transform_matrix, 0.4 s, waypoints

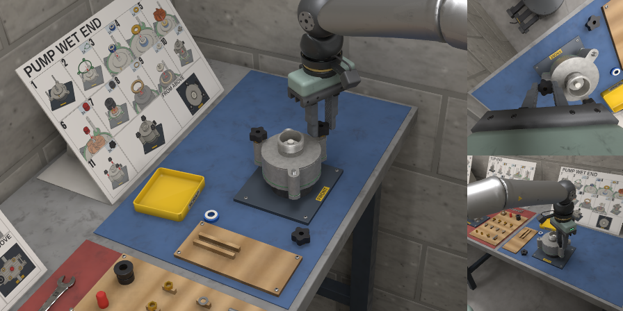R 471 -300 980, -1 1 -100, 49 87 0, 28. Camera 71 607 1714, 43 -65 -62, -87 -49 -8
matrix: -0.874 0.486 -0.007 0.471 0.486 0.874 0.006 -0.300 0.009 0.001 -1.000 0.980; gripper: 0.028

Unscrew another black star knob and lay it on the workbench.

matrix: -0.878 0.479 -0.008 0.471 0.478 0.878 0.005 -0.300 0.010 0.001 -1.000 0.980; gripper: 0.000
